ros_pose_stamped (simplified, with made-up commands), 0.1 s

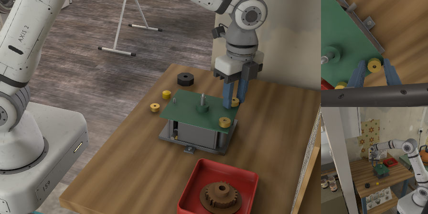R 578 204 943, 0 0 -100, 60 80 0, 34. Base. Camera 641 -534 1412, -27 78 -56, 95 33 0
pose: {position: {x: 0.5778, y: 0.2041, z: 0.9433}, orientation: {x: 0.318, y: 0.948, z: 0.000, w: 0.000}}
gripper: {position: 0.0341}
base: {forward: 0.0000, left: 0.0000, turn_left: 0.000}

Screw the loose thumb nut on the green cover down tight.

pose: {position: {x: 0.5771, y: 0.2038, z: 0.9432}, orientation: {x: 0.053, y: 0.999, z: -0.001, w: -0.001}}
base: {forward: 0.0001, left: 0.0000, turn_left: 0.000}
